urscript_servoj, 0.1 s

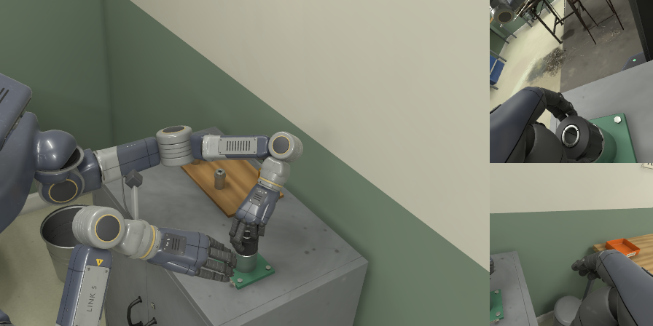R joints 29 93 -40 106 66 -97 74, 474 -40 278, 17 50 -85, 98 -2 18, 96, tips 15 -12 123, 21 106 124, 4 106 125, -13 107 122, -28 104 102. L joints 35 93 -70 47 117 -112 -92, 534 229 104, 0 0 -100, 44 90 0, 54, tips 15 -12 124, 24 -81 125, 6 -81 126, -11 -43 56, -22 -41 51. Torso joints 495. Base. Camera 630 -848 1079, -9 81 -58, 99 15 6
servoj([0.5117, 1.6208, -0.6965, 1.8563, 1.1595, -1.6928, 1.2973]) # right
rq_move(0) # right
set_thumb([0.015, -0.012, 0.123]) # right
set_index([0.021, 0.106, 0.124]) # right
set_middle([0.004, 0.106, 0.125]) # right
set_ring([-0.013, 0.107, 0.122]) # right
set_little([-0.028, 0.104, 0.102]) # right
servoj([0.6085, 1.6178, -1.2158, 0.8191, 2.0364, -1.9583, -1.6099]) # left
rq_move(111) # left
set_thumb([0.015, -0.012, 0.124]) # left
set_index([0.024, -0.081, 0.125]) # left
set_middle([0.006, -0.081, 0.126]) # left
set_ring([-0.011, -0.043, 0.056]) # left
set_little([-0.022, -0.041, 0.051]) # left
set_torso([0.495])
set_base([0.000, 0.000, 0.0000])

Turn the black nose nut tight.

servoj([0.5110, 1.6223, -0.6964, 1.8554, 1.1600, -1.6933, 1.2977]) # right
servoj([0.6611, 1.6073, -1.2107, 0.8901, 2.0473, -1.8833, -1.4901]) # left
rq_move(95) # left
set_thumb([0.015, -0.008, 0.124]) # left
set_index([0.024, -0.085, 0.125]) # left
set_middle([0.007, -0.086, 0.126]) # left
set_ring([-0.011, -0.042, 0.057]) # left
set_little([-0.021, -0.041, 0.051]) # left
set_base([0.000, 0.000, -0.0002])
